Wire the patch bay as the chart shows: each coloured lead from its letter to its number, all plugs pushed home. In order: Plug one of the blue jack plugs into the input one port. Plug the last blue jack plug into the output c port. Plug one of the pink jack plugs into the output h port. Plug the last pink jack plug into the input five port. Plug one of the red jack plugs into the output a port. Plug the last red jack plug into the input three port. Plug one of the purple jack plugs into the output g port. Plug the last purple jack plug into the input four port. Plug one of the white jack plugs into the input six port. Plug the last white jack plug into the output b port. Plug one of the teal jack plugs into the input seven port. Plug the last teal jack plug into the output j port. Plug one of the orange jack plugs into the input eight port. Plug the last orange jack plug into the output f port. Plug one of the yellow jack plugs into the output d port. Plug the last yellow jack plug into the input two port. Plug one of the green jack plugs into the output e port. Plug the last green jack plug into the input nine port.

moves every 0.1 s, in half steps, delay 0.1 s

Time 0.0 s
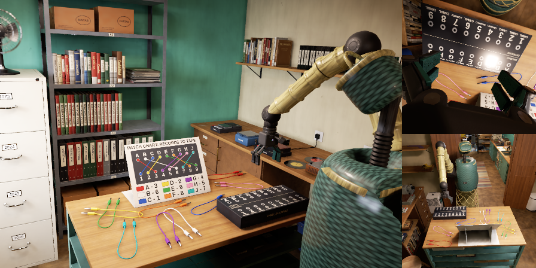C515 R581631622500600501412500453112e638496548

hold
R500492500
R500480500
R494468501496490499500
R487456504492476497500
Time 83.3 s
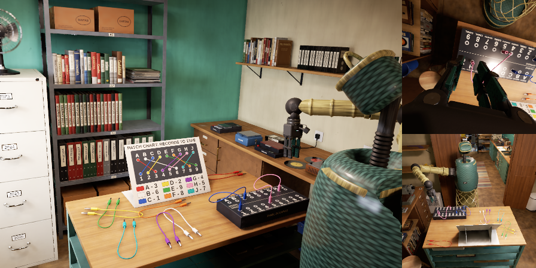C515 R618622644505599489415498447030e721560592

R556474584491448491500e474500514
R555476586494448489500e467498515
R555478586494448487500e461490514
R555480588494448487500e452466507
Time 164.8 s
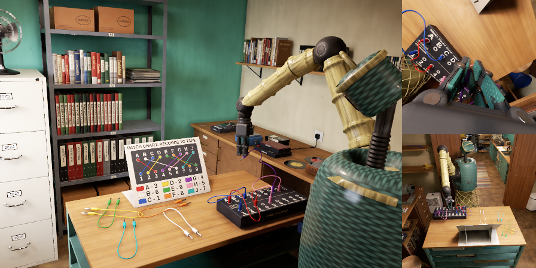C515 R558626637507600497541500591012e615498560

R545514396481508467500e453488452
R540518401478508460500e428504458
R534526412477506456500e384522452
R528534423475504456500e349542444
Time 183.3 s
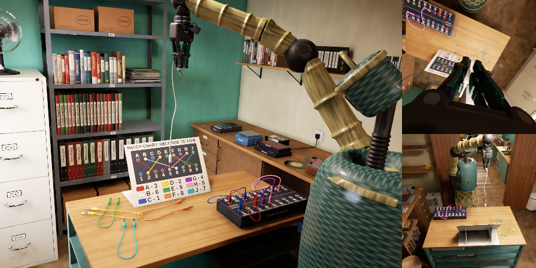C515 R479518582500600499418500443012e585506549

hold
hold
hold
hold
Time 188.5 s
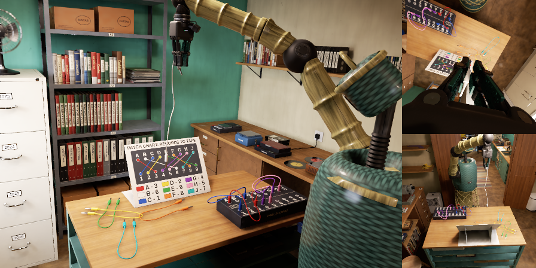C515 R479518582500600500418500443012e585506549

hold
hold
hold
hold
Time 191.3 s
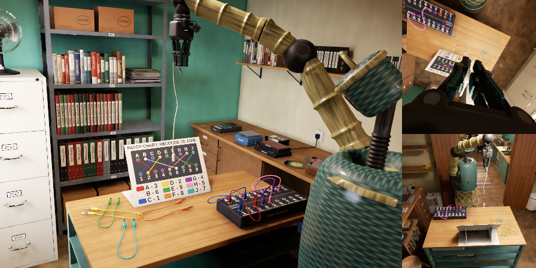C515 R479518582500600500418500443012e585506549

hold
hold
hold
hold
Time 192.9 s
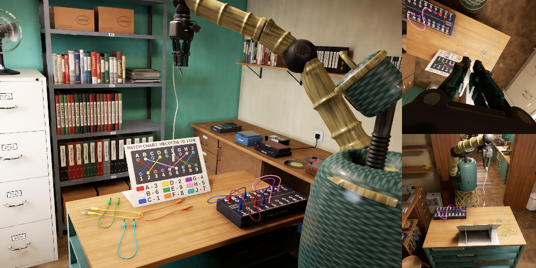C515 R479518582500600500418500443012e585506549

hold
hold
hold
hold
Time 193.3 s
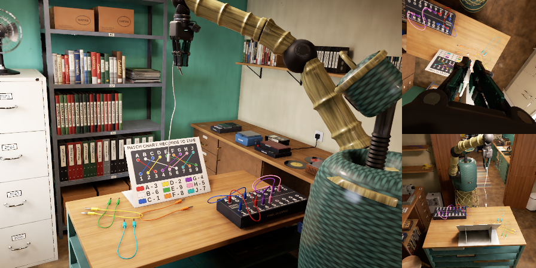C515 R479518582500600500418500443012e585506549

hold
hold
hold
hold
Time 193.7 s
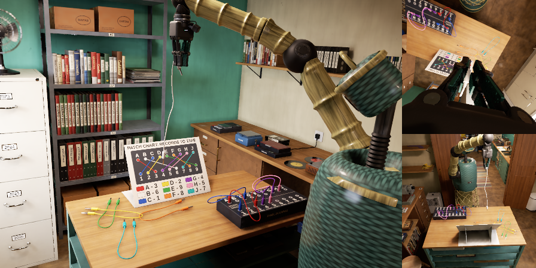C515 R479518582500600500418500443012e585506549

hold
hold
hold
hold
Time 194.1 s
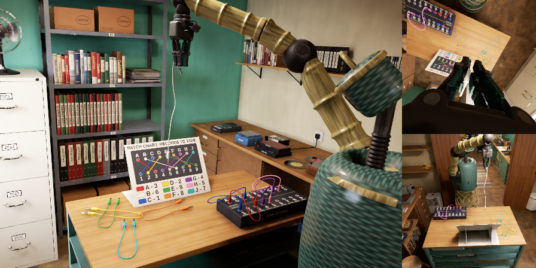C515 R479518582500600500418500443012e585506549

hold
hold
hold
hold
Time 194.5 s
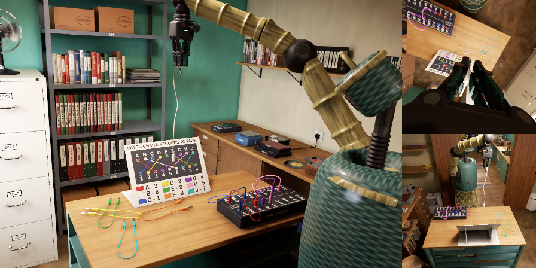C515 R479518582500600500418500443012e585506549

hold
hold
hold
hold
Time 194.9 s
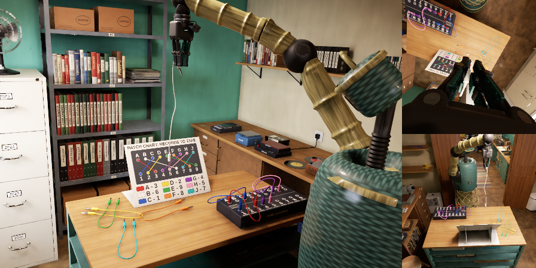C515 R479518582500600500418500443012e585506549

hold
hold
hold
hold
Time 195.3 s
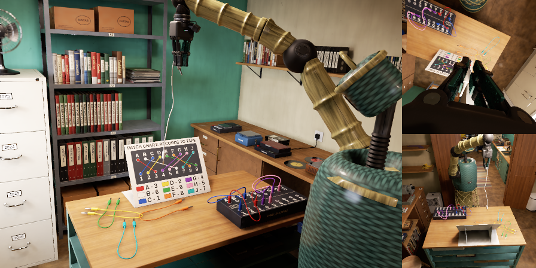C515 R479518582500600500418500443012e585506549

hold
hold
hold
hold
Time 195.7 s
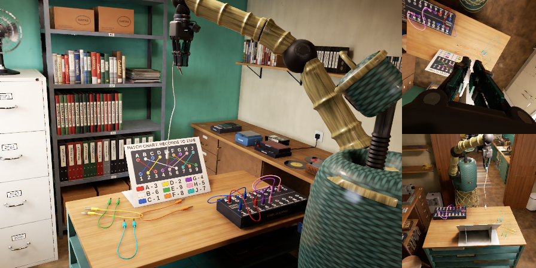C515 R479518582500600500418500443012e585506549

hold
hold
hold
hold
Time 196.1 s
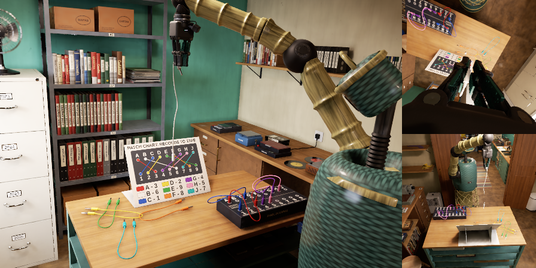C515 R479518582500600500418500443012e585506549

hold
R503500505
R511502510500498500500
R519504519500494500500
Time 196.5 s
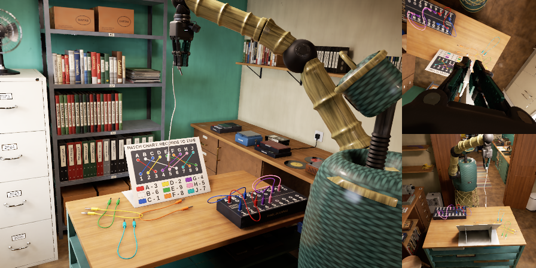C515 R479518583500600500418500443012e586505550

R530506531500492500500
R540510543500488502500e545494533
R549512552500486502500e554494541
R561514564500484500500e560494544
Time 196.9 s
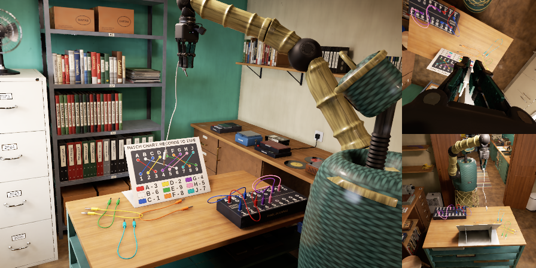C515 R486520591500600500422500437012e595504556

R566516571500482500500e564498544
R569518574500480500500e566502547
R571520576502480500500e564506546
R571520576502480500500e562508544
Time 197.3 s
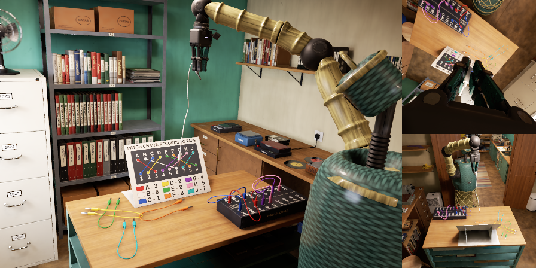C515 R501524607500600500432500426012e610504567

R569518576500480500500e558512543
R569518576500480500500e554514541
R569520578502482500500e553516539
R569520578502482500500e553518539
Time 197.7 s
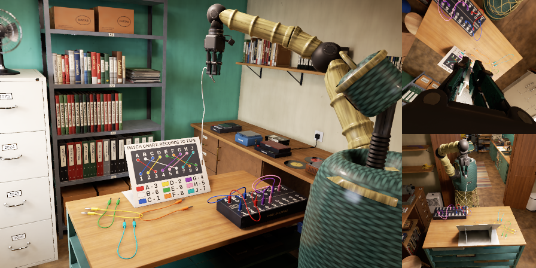C515 R516529625499600500444500417012e623507576

R569520576500480500500e551520538
R569522578500480500500e549524538
R567524577502480500500e545526535
R567524577502480502500e545526533
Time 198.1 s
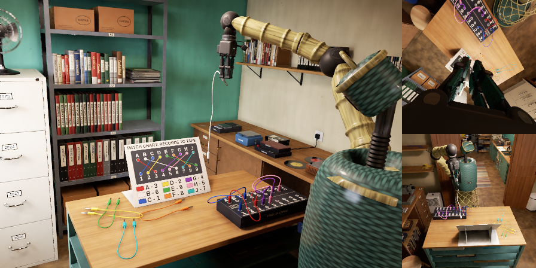C515 R532533642498600500457500409012e633513585

R567524575502480502500e543528533
R565526575502480502500
R565532575502480500500
R564538573502480502500
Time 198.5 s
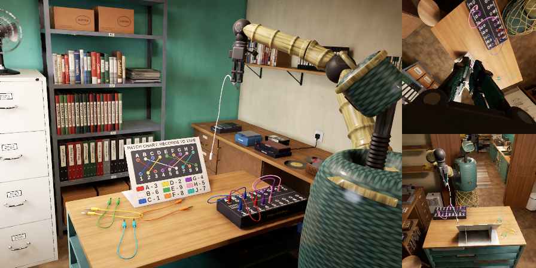C515 R547539660497600501472500404012e642519592

R562544572502480502500
R560552568502480502500e539540534
R553562561502480502500e543542535
R545576548502482502500e548540530
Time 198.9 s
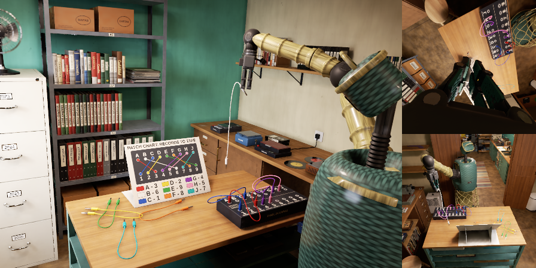C515 R560550676495600501488500401012e651527599

R536588532502484502500e551540526
R524598512500488502500e553540522
R517602497499490504500e556538519
R513602484501494504500e562538516
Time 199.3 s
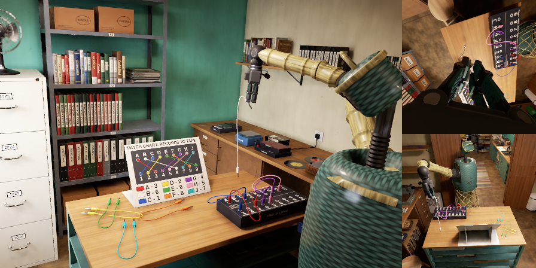C515 R567571682494600500499500400012e663536605

R515598470499496504500e567538511
R522588453499498506500e576538506
R528580440499500506500e585540501
R534568426499500508500
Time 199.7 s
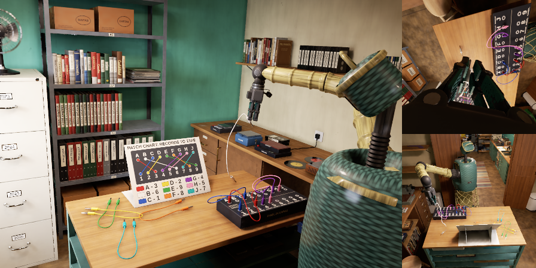C515 R571593674490599501501501400012e679545606

R537558419499500508500
R540554415498500510500
R540550413498500510500e595568491
R540548413496500512500e595584491
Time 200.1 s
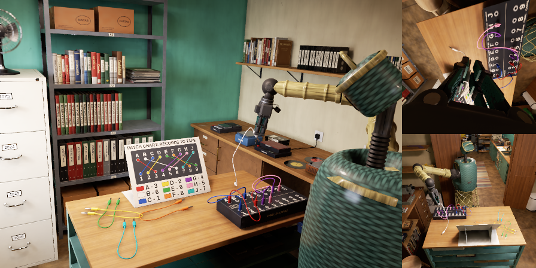C515 R580606657483599501501502400012e701556604

R540546415496500514500
R539546419498498516500
R536544423499498518500
R533542430497500518500
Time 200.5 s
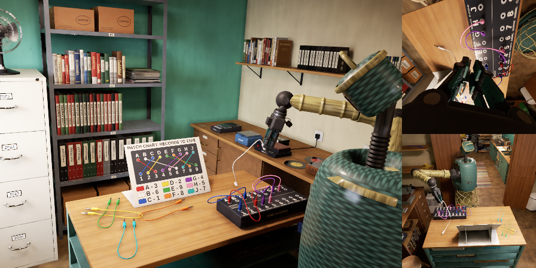C515 R589617639471596501502501400012e721581601

R528544438498500516500
R523544443497500518500
R525548443499500520500e540652466
R527554442499500522500e545632448
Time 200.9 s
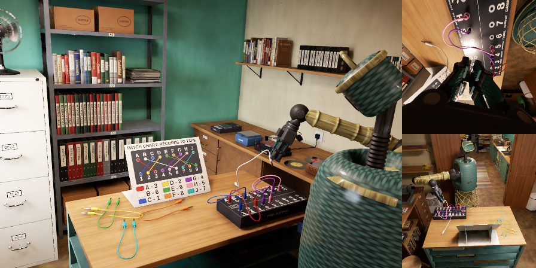C515 R595626626458591500501500400012e730613597

R530564436500500526500e560632424
R532568438500500528500
R526560451500500526500
R513546470499500520500
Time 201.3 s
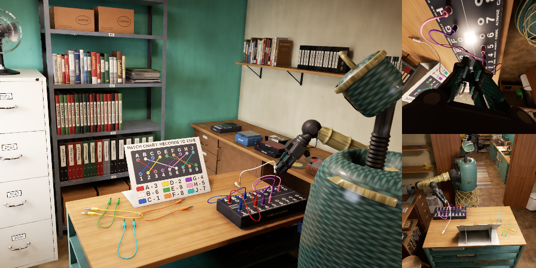C515 R601639614443582500501501400012e741640581

R505532483498500512500
R502520488499500506500
R499508492
hold
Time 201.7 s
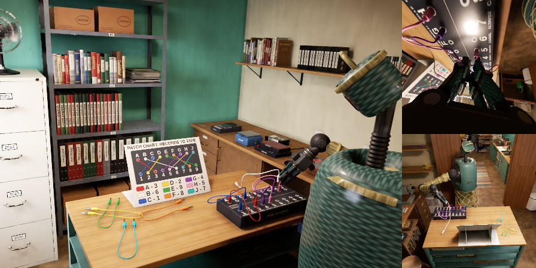C515 R602645611436577499501500400012e743649575

R500502500
R500500500
hold
hold
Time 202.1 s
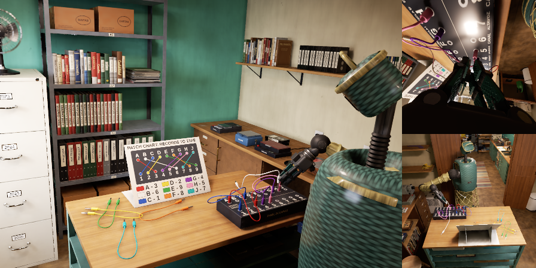C515 R603646611436577499501500400012e743648575

hold
hold
hold
R500508500
R502518500
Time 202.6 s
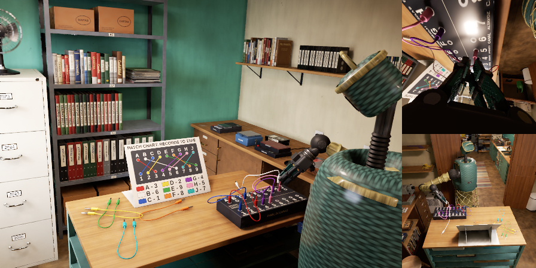C515 R602646611436577499501500400012e743649574

R504534501500500502500
R504546503e506528477
R504548503e503528478
R502542502
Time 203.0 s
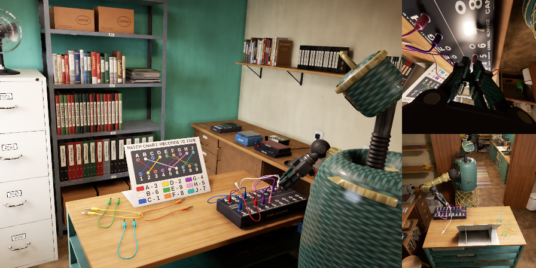C515 R603654612436577499501500400012e745654570

R502530500
R500518498
hold
hold
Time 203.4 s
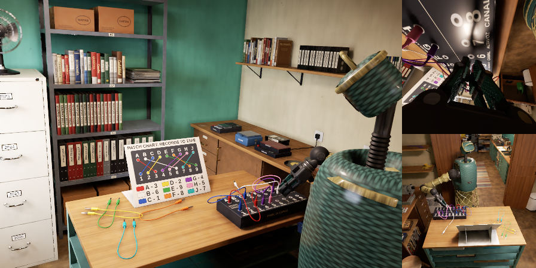C515 R604660612436577499501500400012e745655568

hold
hold
R500500500
R502504500
R504506499
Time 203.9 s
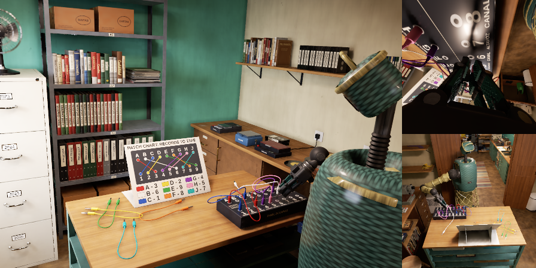C515 R604661612436577499501500400012e746655568

R502508498
R500510500
R498510500500498498500
R500510498501500494500
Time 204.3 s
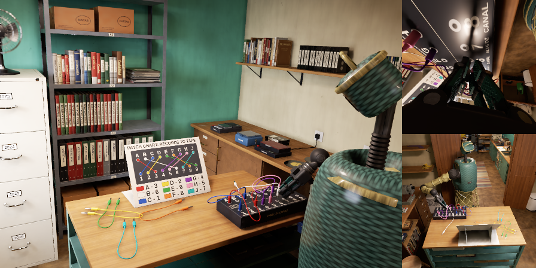C515 R604663612436577499502500400012e746655567

R502508500501500482500e493462531
R502504500501500470500e487430557
R500502500502500464500
R502504498502500462500
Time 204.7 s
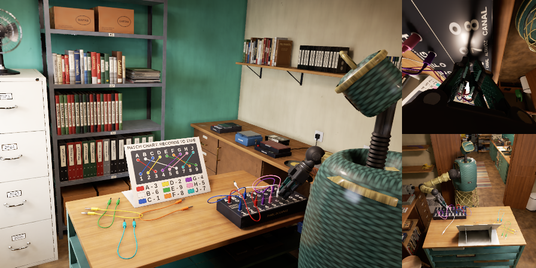C515 R604664612451587500502501400012e744643577

R502504500500500462500
R502506500500500462500
R502508500500500464500
R502510500499502467500
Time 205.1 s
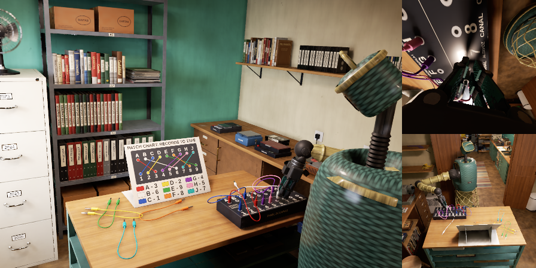C515 R603664612474597500502501400012e736621591

R504516501500502476500
R504522501
R506524501
R506528501
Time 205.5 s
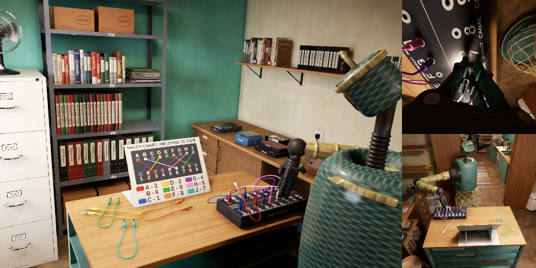C515 R603664612482598500502501400012e733614595

R502502502500500498500
R502500502499500496500
hold
hold
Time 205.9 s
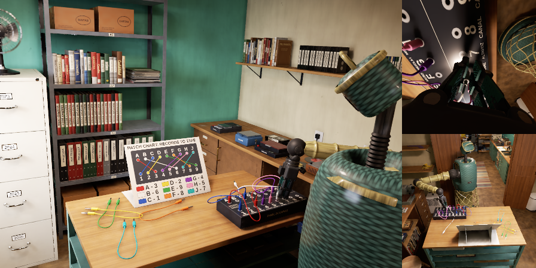C515 R603664612483599499502500400012e732613596

hold
R504498501
R506498501501500496500
R506498503
R502500498500500500500
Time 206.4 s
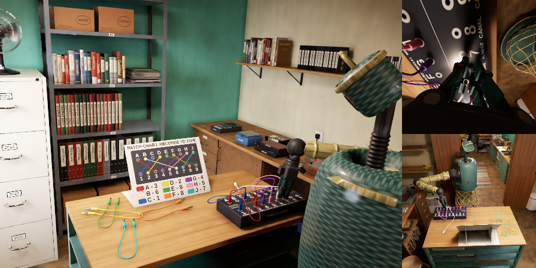C515 R603664612484599500502500400012e732613596

hold
hold
hold
hold
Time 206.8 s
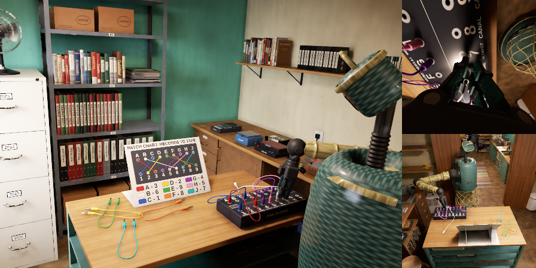C515 R603664612483599500502500400012e732613595

hold
R506498499501500496500
hold
hold
R500498498500500500500
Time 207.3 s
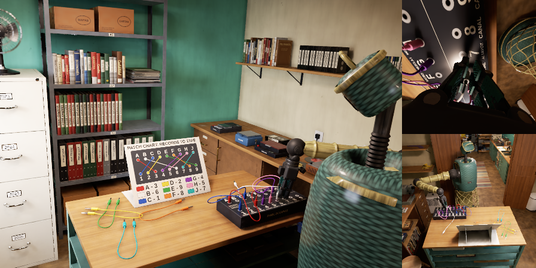C515 R603664612484599500502501400012e732613596

hold
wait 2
R500498498
hold
hold
